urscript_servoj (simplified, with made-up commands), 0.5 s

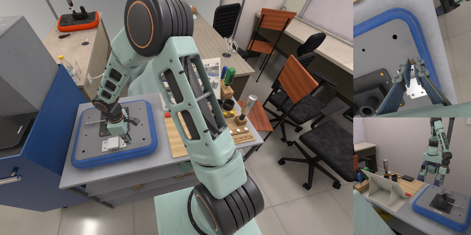R joints -15 40 26 109 -30 37 -24, 412 267 128, 1 -2 -100, -99 10 -1, 9. Torso joints 393. Base. Camera -6 118 773, 61 -14 -78, -23 -97 0
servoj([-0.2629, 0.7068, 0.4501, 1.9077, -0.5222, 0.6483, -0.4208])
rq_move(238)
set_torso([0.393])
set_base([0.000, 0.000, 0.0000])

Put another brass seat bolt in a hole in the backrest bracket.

servoj([-0.4620, 0.8740, 0.4649, 1.5878, -0.5345, 0.8043, -0.4052])
rq_move(255)
set_base([0.000, 0.000, 0.0002])
